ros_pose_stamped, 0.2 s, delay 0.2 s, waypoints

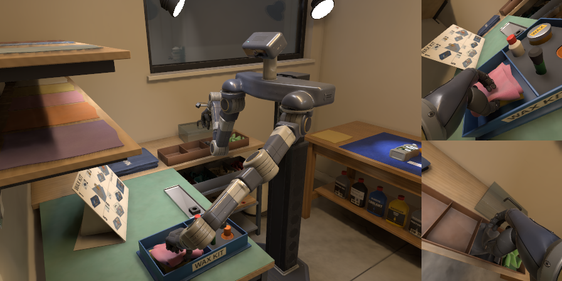R 27 -572 989, 0 0 -100, -12 -99 0, 36, tips 15 21 124, 24 72 126, 6 72 125, -10 41 66, -21 39 60. L 619 233 853, 1 -17 -99, -5 98 -17, 28, tips 15 -25 124, 23 -68 125, 7 -68 125, -10 -41 66, -22 -39 59. Base. Camera 955 988 1576, -49 -80 -35, -85 53 -3
right_pose: {position: {x: 0.0268, y: -0.5721, z: 0.9893}, orientation: {x: -0.998, y: 0.060, z: 0.002, w: 0.002}}
right_gripper: {position: 0.0359}
right_thumb: {thumb_x: 0.0151, thumb_y: 0.0214, thumb_z: 0.1241}
right_index: {index_x: 0.0236, index_y: 0.0723, index_z: 0.1256}
right_middle: {middle_x: 0.0065, middle_y: 0.0725, middle_z: 0.1251}
right_ring: {ring_x: -0.0099, ring_y: 0.0407, ring_z: 0.0657}
right_little: {little_x: -0.0213, little_y: 0.0393, little_z: 0.0598}
left_pose: {position: {x: 0.6189, y: 0.2334, z: 0.8531}, orientation: {x: -0.024, y: 0.996, z: -0.086, w: 0.003}}
left_gripper: {position: 0.0283}
left_thumb: {thumb_x: 0.0151, thumb_y: -0.0250, thumb_z: 0.1241}
left_index: {index_x: 0.0234, index_y: -0.0681, index_z: 0.1251}
left_middle: {middle_x: 0.0066, middle_y: -0.0685, middle_z: 0.1250}
left_ring: {ring_x: -0.0097, ring_y: -0.0406, ring_z: 0.0659}
left_little: {little_x: -0.0217, little_y: -0.0392, little_z: 0.0594}
base: {forward: 0.0000, left: 0.0000, turn_left: 0.000}

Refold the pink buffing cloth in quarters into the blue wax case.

right_pose: {position: {x: 0.0272, y: -0.5723, z: 0.9897}, orientation: {x: -0.998, y: 0.060, z: 0.002, w: 0.002}}
right_thumb: {thumb_x: 0.0152, thumb_y: 0.0213, thumb_z: 0.1241}
right_ring: {ring_x: -0.0100, ring_y: 0.0406, ring_z: 0.0652}
right_little: {little_x: -0.0208, little_y: 0.0395, little_z: 0.0589}
left_pose: {position: {x: 0.6180, y: 0.2322, z: 0.8532}, orientation: {x: -0.024, y: 0.996, z: -0.089, w: 0.001}}
left_gripper: {position: 0.0280}
left_thumb: {thumb_x: 0.0151, thumb_y: -0.0248, thumb_z: 0.1241}
left_index: {index_x: 0.0237, index_y: -0.0685, index_z: 0.1251}
left_middle: {middle_x: 0.0067, middle_y: -0.0689, middle_z: 0.1251}
left_ring: {ring_x: -0.0097, ring_y: -0.0404, ring_z: 0.0650}
left_little: {little_x: -0.0216, little_y: -0.0389, little_z: 0.0595}
base: {forward: 0.0003, left: -0.0001, turn_left: 0.001}
